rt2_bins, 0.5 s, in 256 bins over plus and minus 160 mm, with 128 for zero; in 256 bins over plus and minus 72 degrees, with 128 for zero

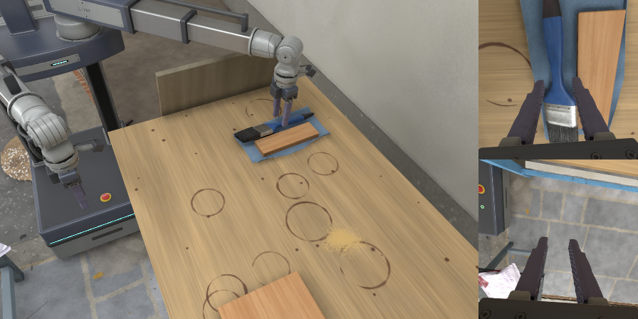R 654 42 828, 0 0 -100, 100 5 0, 30. L 594 656 827, 0 0 -100, 100 6 0, 40. Camera 1316 160 1602, -60 29 -75, 43 90 1

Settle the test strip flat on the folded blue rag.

0 128 128 125 128 128 128 159 128 128 126 128 128 128 128
